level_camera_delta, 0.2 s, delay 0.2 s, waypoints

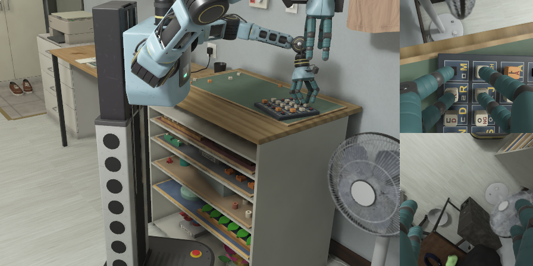R 291 239 1115, 0 100 0, 15 0 99, 112, tips 19 -66 131, 19 66 131, -19 66 131, -19 -66 131. L 428 574 1715, 11 94 -33, -91 -4 -41, 28, tips 19 22 131, 19 -22 131, -19 -22 130, -19 22 131. Base. Camera 636, 0 39 92, 100 -1 0

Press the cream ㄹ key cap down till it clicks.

R500500500500500500500 L499511499500500500499t500501500i500500500m500500500r500500500 B500500500
